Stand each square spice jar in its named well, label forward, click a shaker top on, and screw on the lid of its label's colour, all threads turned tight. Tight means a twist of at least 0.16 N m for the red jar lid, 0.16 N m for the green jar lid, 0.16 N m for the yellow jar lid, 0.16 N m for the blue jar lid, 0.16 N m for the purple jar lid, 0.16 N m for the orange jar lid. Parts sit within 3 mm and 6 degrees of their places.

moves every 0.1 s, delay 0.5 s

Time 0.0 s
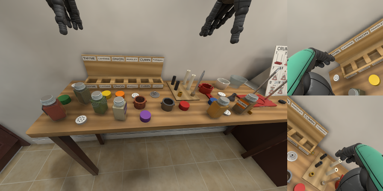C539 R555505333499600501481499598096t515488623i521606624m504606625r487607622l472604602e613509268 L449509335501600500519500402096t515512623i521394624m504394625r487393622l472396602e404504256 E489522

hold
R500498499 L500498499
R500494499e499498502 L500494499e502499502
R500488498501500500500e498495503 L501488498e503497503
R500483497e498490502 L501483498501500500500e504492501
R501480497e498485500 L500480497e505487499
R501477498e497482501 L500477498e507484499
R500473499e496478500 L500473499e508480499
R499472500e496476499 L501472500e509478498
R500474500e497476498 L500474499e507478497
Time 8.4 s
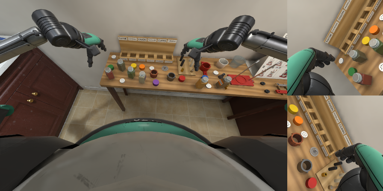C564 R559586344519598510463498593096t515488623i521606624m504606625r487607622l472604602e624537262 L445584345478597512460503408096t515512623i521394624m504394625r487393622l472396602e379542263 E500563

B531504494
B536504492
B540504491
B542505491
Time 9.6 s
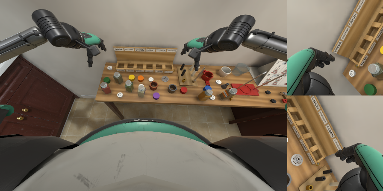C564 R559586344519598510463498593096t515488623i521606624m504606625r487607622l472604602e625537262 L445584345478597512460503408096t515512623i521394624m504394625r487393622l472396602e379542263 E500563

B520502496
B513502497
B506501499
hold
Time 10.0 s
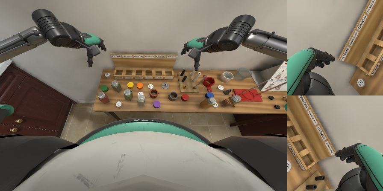C564 R559586344520598509463499593096t515488623i521606624m504606625r487607622l472604602e625537262 L445584345478597512460503408096t515512623i521394624m504394625r487393622l472396602e379542263 E500563

hold
hold
hold
hold
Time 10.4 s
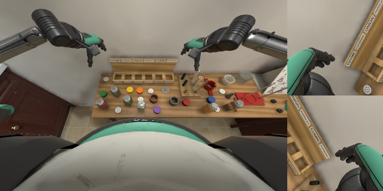C564 R559586343519598509463499593096t515488623i521606624m504606625r487607622l472604602e625537261 L445584345478597512460503408096t515512623i521394624m504394625r487393622l472396602e379542262 E500563

hold
hold
hold
hold
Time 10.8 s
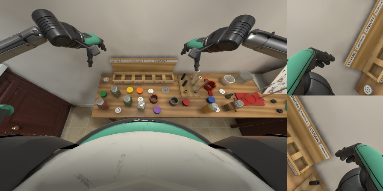C563 R559585344519598510463498593096t515488623i521606624m504606625r487607622l472604602e624537263 L445584345478597513460503408096t515512623i521394624m504394625r487393622l472396602e379542264 E500563

Li499500500m500504500
Li498500500m500524497r500516501l500505502
Li496500500m501551480r500544493l502529507
Li495500500m502555456r502562465l506558491
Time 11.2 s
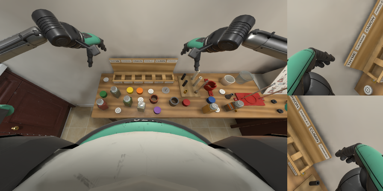C564 R559586344519598510463498593096t515488623i521606624m504606625r487607622l472604602e625537262 L445584345478597512460503408096t515512623i521394624m504394625r487393622l472396602e379542263 E500563

Lm502535456r503548448l507559463
Lm501512473r502520457l505533455
Lm501503492r501504480l501508467
Lm500501495r500501496l500499487
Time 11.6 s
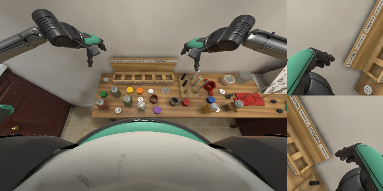C564 R559586344519598510463498593096t515488623i521606624m504606625r487607622l472604602e624537262 L445584345478597512460503408095t515512623i520394624m504409624r487403623l472399604e379542263 E500563

Lr500500498
Ri499500500m500496500 Lr500500498l501500498
Ri498500500m500476497r500484501l500495502 Lr500500498l500500499
Ri496500500m501449480r500456492l502471507 Lr500500498
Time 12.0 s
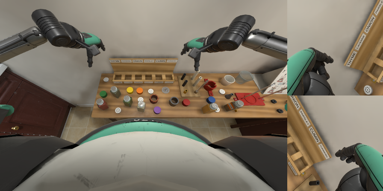C564 R559586344519598510463498593096t515488623i521606624m504606625r487607622l472604602e624537262 L445584345478597512460503408071t515512623i515396624m506456578r490459572l479462568e379542263 E500563

Ri495500500m502445456r502438465l506442491 Lr500500498
Rm502465456r503452448l507441463
Rm501488473r502478457l505467455 Lr500500499
Rm501497492r501496480l501493468
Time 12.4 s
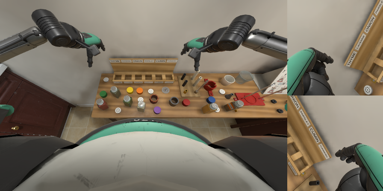C564 R559586344519598510463498593096t515488623i521606624m504604625r487606622l472604602e624537262 L445584345478597512460503408071t515512623i515396624m506456574r490460569l479461560e379542263 E500563

Rm500499495l500501489
R501500499t500501500i500498500r500501496l500500495 L501500499t500498501i500502501
R507505493500496500500t500507501i500493501 L507508493500494500500t500493501i500507501
R517513484500491500500t500512501i500488500 L515518485500486500500t500488501i500512501
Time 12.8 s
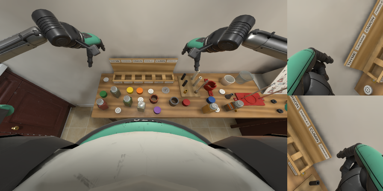C564 R559586344519598510463498593072t515488623i516605624m506546586r489543590l478546594e624537262 L445584345478597512460503408071t515512623i515396624m506456574r490460567l479461560e379542263 E500563

R527521474500481500500t500515501i500492499 L521525479500475500500t500486501i500513500
R533525468500472500500t500513500 L524526477500466501500i500511500
R533523469500468500500t500513500i500494499 L523524479500463501500i500511500
R529520475500469500500t500506500 L519520482500466501500t500497498i500505500
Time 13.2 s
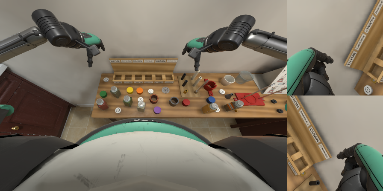C564 R559586344519598510463498593070t515488623i515603625m506544575r490540569l479539562e625537262 L445584345478597512460503408071t515512623i515397625m506456574r490460567l479461560e379542263 E500563

R524517479500470500500t500506500i500494500 L515518485500469500500t500492499i500504500
R522516481501472500500t500504500i500494500 L513516488499471500500t500498500i500503500e531515524
R520513483501475500500t500511500i500488500m500500499r500500499l501500499 L513514489499474500500t501479498i502523496m500500498r500499498l500499498e523486533
R518512485501477500500t500499500i500498500m501500500 L511511491500477500500t500497500i500502500m501500500r500500499l500499500e517460539
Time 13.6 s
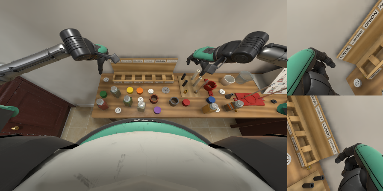C563 R569594333517597515437499577047t515505624i515590625m506544574r490540566l478539560e630528242 L453594336475597503497502400046t515496626i515413626m506456574r490460567l479461560e389555274 E500563

R516511486500478500500t500505500i500493500m501500500 L509511491500477501500i499498500m500500501e517455537
R518513484500476500500t500497500i500503500m500500501 L509512490499475500500t499505500i498489501m500500501r500500501e524460533
R525518478500467500500 L514517486499466499500i499495500e534470531
R532524472501459500500 L518522481499458499500e539483526
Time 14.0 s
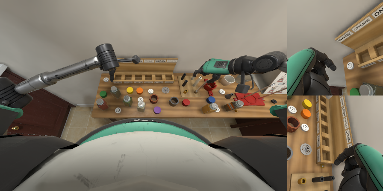C564 R578601325511597520413499550036t515512624i515583625m506544574r490540566l478539560e630524236 L459601330477597493535502406038t515491624i515419626m506456574r490460567l479461560e399562281 E500563

R537527468502456501500 L522527477499454499500e541496520
R538528466501459501500r500500501 L524529475499455499500e536501514
R533525470501468500500 L523528476500462499500e529502510
R525519477500478499500 L519523479500473499500e521502506
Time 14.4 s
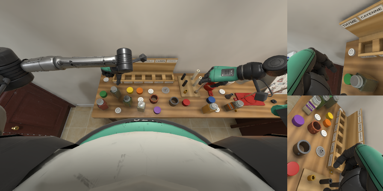C564 R585606319504597524402500520028t515516624i515576625m507544574r490540566l479539559e630523234 L463606326479597485564502423032t515487624i515423625m506457574r490460566l478460560e407547295 E500563

R513510487500489499500 L511513487500485498500e511501503
L504504495
R500500499 L500500500499499499500
R500500500
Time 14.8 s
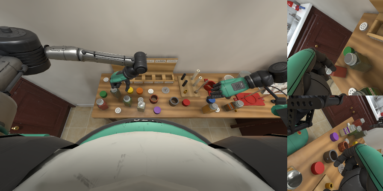C564 R599616307490596524407499464032t515514624i515579625m506544575r490540566l479539559e629526237 L471616316492597475596501473033t515486624i515420625m506456574r490460566l478460560e422543304 E500563

L500500500
hold
hold
R500500500 L500501500
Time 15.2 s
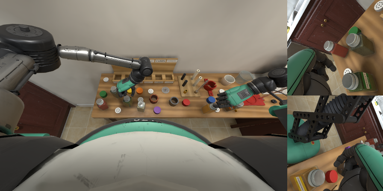C564 R605621301485596522415500447033t515514624i515579625m506544575r490540566l479539559e630528238 L476622311499597475600500499033t515486624i515420625m506456574r490460566l478460560e428543306 E500563

hold
hold
R500500500
hold
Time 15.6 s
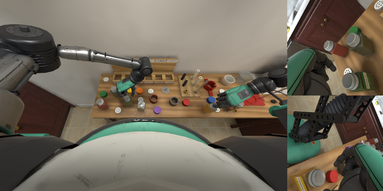C564 R605621301486596522415500447033t515514624i515579625m506544575r490540566l479539559e630528238 L476622311500597474600500499033t515486624i515420625m506456574r490460566l478460560e428543306 E500563

hold
R501505498500499500500 L498507498e503499501
R503512496 L496518497500499500500e504499501
R503517496500498500500 L496526497e507503501
R502519498 L498528499
R500520499 L500521500
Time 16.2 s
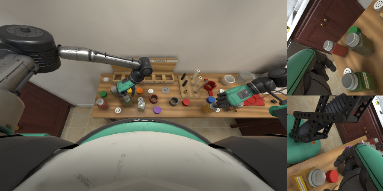C564 R605621301486596522415500447033t515514624i515579625m506544575r490540566l479539559e630528239 L476623311500597474600500499033t515486624i515420625m506456574r490460566l478460560e428543306 E500563

R500518499 L500510500
R500513499
hold
hold
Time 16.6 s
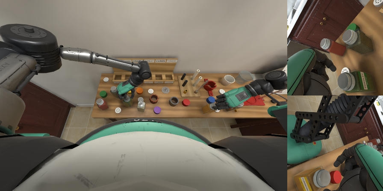C564 R606625300486597522416500445033t515514624i515579625m506544575r490540566l479539559e630529240 L475629310500596474600500500033t515486624i515420625m506456574r490460566l478460560e429543306 E500563

hold
hold
hold
R499499501
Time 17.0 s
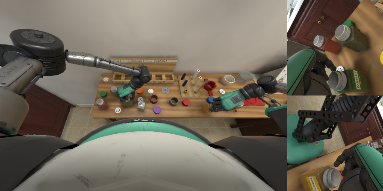C564 R606633300486597522417500445033t515514624i515579625m506544575r490540566l479539559e629532243 L475634310500596474600500500033t515486624i515420625m506456574r490460566l478460560e431546306 E500563

hold
hold
hold
Rt500504500i500497500 Lt500496500i500503500
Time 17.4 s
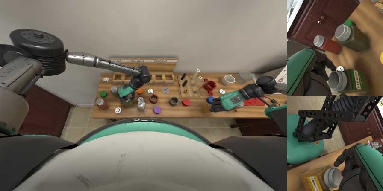C564 R606633300486597522417500445033t515514624i515579625m506544575r490540566l479539559e629532243 L475634310500597474600500500033t515486624i515420625m506456574r490460566l478460560e431546306 E500563

Rt500509500i500491500 Lt500490500i500509500
Rt500512500i500488500 Lt500487500i500512500
Rt500511500i500489500 Lt500493500i500499500
Rt500501500i500499500 Lt501494499i502508499m500500499r500500499l501500499
Rt501511498i501490498m500500498r500500498l500500499 Lm500500498r500500498l501500498
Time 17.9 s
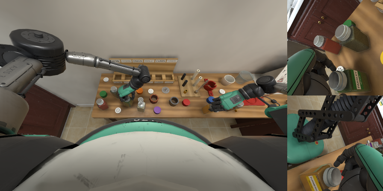C564 R606633300486596522417500445032t515514624i515579625m506544575r490540566l479539559e629532243 L475634310500597474600500500032t515486624i515421625m506456574r490460566l478460560e431546306 E500563

Rt502515496i502486496m500500497r500500497l500500498 Lt501493499i501511499m500500497r500500497l500500497
Rt502516496i502485496m500500497l500500497 Lt501494499i501508499m500500497r500500497
R500499500t502519495i502481495m500500497r500500497 L500499500500502500500l500500498
R499491501t502520495i502480495m500500497r500500497l501501497 L501489500500512500500
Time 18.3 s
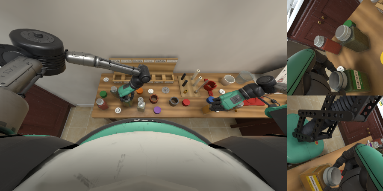C564 R606633300486596522417500445023t514520625i515572626m506544575r490540566l479539559e629532243 L475634310500597474600500500022t515478624i515425625m506457574r490460566l478460560e431546306 E500563

R496480502499501500500t502521495m500500497r500500497 L502480501500524500500
R489471505500506500500t503522495i503479494m500500497r500500497l501501498 L504475503500536500500t500492499i501508499e503474506
R481469508500511500500t503523494i504478493m500500497l500501498 L505476504500544500500t500491498i501509498m500500499r500499499e505470506
R471472515500517500500t503524494i504476493m500500497r500501498 L506480505500548500500t500490498i501511498m500500498l500500499e503470504
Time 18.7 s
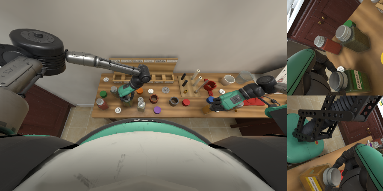C564 R606632300486596522417500445021t514522624i515571625m506544571r490540563l479539557e629532243 L475634310499597474600500499021t515478624i515427625m506457571r490460563l478460557e431546306 E500563

R464477520500520500500 L507483506500548500500t500488498i501512497r500499498e500471502
R460483526500523500500t503526493i502474492m500501497r500501498l500501498 L508486507500548501500t501487497i501513497l500499499e497470501
R461489529500526500500 L508488508500548501500t501486497i501514497m500500499l501499499e494471499
R462492532500528500500 L508489509500548501500t501485497i501515497m500499498r500500499l501499499e489470497
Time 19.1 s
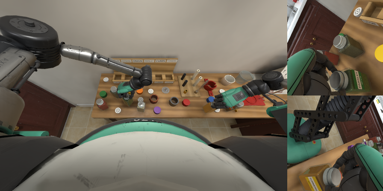C564 R603624301487597523414500449020t514522624i515571625m506544568r490540560l479540554e629529240 L476627311490597476593500462020t516477624i516428626m506457570r490460562l479460556e431540307 E500563

R464495534500529500500t503526492i505474491r499501499 L508490509500549500500t501484496i502516496r500500499l500500499e482474493
R465498536500530500500 L507492509500549500500t501483496i502518496r500499498l500500499e466487489
R466499537501531500500 L507493510499548500500t501482496i503519495m500500499l500500499e451502483
R468498538501530500500m500500499r500501499 L507493512500546500500t501481495i502520494m500500499l500500499e445510479
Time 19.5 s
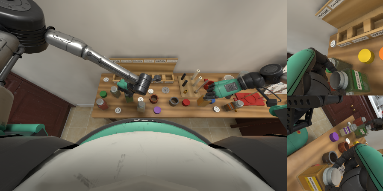C564 R589616310494597525403501476020t514522624i515571626m506544564r490541558l479541552e630526237 L478620314477596487548500412019t515477624i515429625m506457568r490459561l478460555e432528308 E500563

R470501537501528500500 L506497512500545500500t502480495i503521494l500500499
R472501539501528500500 L508496514500546500500t502478494i503522494m500500499r499500499
R473501542501528499500e487521538 L510495517499546501500e461516475
R474503544501528499500e482523542 L515497523499540500500t502476493i504523493m500500498r500499498l500499499e474521485
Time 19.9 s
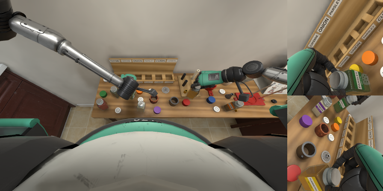C564 R575615324505597524401501517020t514522624i516571626m506545564r490542557l478542551e629530242 L481617318474596505481499402019t515477624i515429625m506456567r490458559l478459554e424519306 E500563

R474503545501526499500 L517500532499530499500t502475492i504525492e500507500
R475505544501523499500 L528501543500518499500
R479507542501520499500 L535504551
R484510533501515499500 L540508555
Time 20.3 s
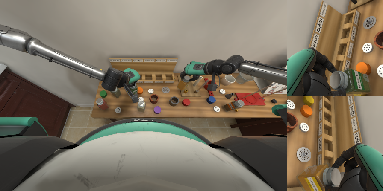C564 R564615339514597521416500554020t514523624i517571626m506545563r490543556l478542551e627537253 L486614324482596519425499434019t516477624i515429625m506456565r490458558l478459553e408518298 E500563

R489509524501510499500t505526493 L539511554500499499500e549514521
R494506512501505499500 L533511545e542519515
R497502504 L524510533e530522509
L514505519
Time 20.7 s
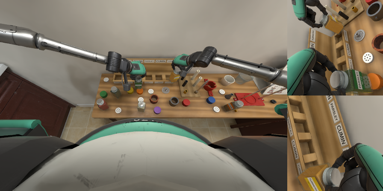C563 R554617357520597515439500579020t514523624i517571626m506545563r490543556l478542551e619548270 L495616338490597524406499466019t516476624i516429625m506456564r490457557l478458552e407522298 E500563

L505503507
hold
hold
L499499500
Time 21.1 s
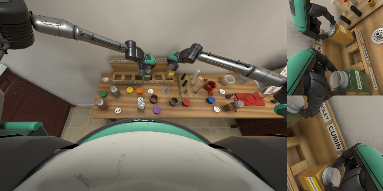C564 R549620365522597513450500586020t515522625i517571626m506545563r490543556l478542551e610554279 L510620359490597524406499466019t516476624i516429625m506456564r490457557l478458552e430526307 E500563

hold
hold
R501499499
hold
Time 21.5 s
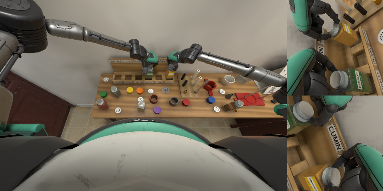C564 R549620365522597513449500586020t515522625i517571626m506545563r490543556l478542551e610554279 L512621361491596525406500466019t516476624i516429625m506456564r490457557l478458552e431528308 E500563

hold
hold
R501501499501507498500 L498501499499503498500e496502499
R502501499502513496500 L497502499498505496500
R500501499502511497500 Le492507498
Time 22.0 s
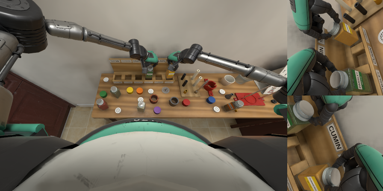C564 R549620365523597513449500586020t515522625i517571626m506545563r490543556l478542551e610554279 L512621361491597524406500465019t516476624i516429625m506456564r490457557l478458552e431528308 E500563

R499501500 L499501499499501498500
R500504500 L499505499500500499500
R500508499 L500508500
R500512499 L500512500
R499515499 L500515500
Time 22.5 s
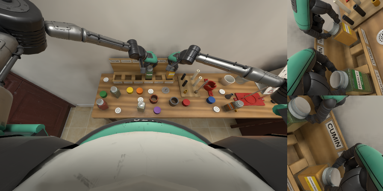C564 R550621365527596512459500591020t515522625i517571626m506545563r490543556l478542551e608556280 L511622361495597523405502469019t516476624i516429625m506456564r490457557l478458552e429529308 E500563

R498516499 L499517499e502516499
R499516499 L498516500e498519497
R499510499 L499510500e499514498
hold
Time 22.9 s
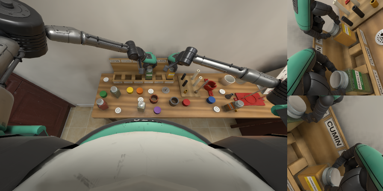C564 R550623365527595512461500592020t515522625i517571626m506545563r490543556l478542551e607557280 L511625361496597523405504469019t516476624i516429625m506456564r490457557l478458552e429532308 E500563

hold
hold
R500500500t503520495i501480494 L499501499t502481495i502519495m500499499l500500499
Rt501507499i500493499 Lt501494499i501507499m500500499
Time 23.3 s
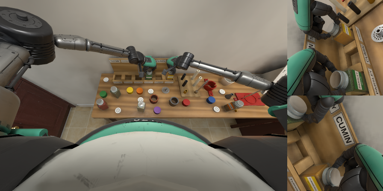C564 R550630364528595512461500592020t515522625i517571626m506545563r490543556l478542551e606560280 L511631361496597523405504469019t515476624i516429625m506456564r490457557l478458552e429539307 E500563

Rt500499500i500501500 Lt500501500i500499500m500501500l500500501
R500500500t500499500i501502500 Lt500501500i500499500m500501501l500500501
Rt500498500i501502500 Lt500501500i500498500
Rt501498500i501502500 L501500500t500502500i500498500
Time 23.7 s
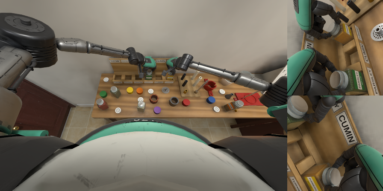C564 R550630364527595512461500592020t515522625i516570626m506545563r490543556l478542551e606560280 L511632361496597523405504469019t515476624i516429625m506456564r490457557l478458552e430539307 E500563

Rt500494500i500506500m500500502r500499501l500499501 Lt501506500i501495500m500500502r500501501l501501501
Rt500493500i499510500m500499506r500499504l500499504 Lt501509500i500493500m500500505r500500503l500500502
Ri499507500m500498507l500499503 Li500495500m500500506r500502506l501502505
Rt500498500i499502500m500499507r500499507l501499506 Lt500503500i499498500m500500506r500501503l500500503
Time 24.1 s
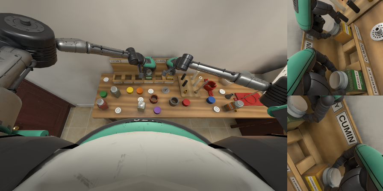C564 R550630364528595512461500592023t515520625i516572626m506545563r490543556l478542551e606560280 L510632361496597523405504469022t515478624i515427626m506456564r490457556l478458552e429539307 E500563

R500497500m500500506 L500498500m500500505r500501502l501502504
R501484499r500499505 L499489499m500500504r500500502l501501503
R505469497500501500500r500500502l500500502 L497480498
R516460490500505500500 L489476492500501500500r500500502
